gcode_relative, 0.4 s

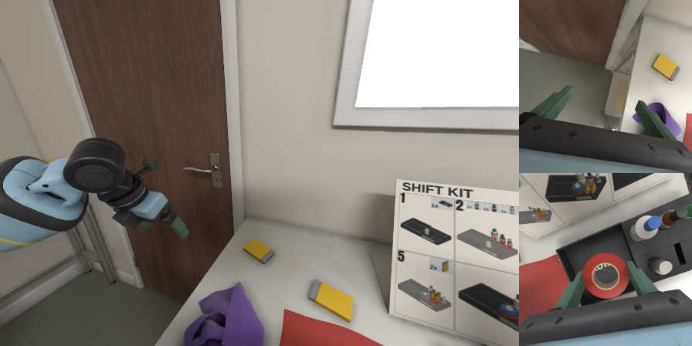R 410 -340 138, 26 -4 -96, -16 -99 -1, 70. L 493 370 150, 42 1 -91, 1 -100 0, 110. Base. Head 19 20. Camera 234 30 423, 89 31 -34, 33 -95 0

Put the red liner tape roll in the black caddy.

T1 G91 G1 X-34.8 Y-91.0 Z-4.8 A-0.3 B-0.3 C0.1 S59.9
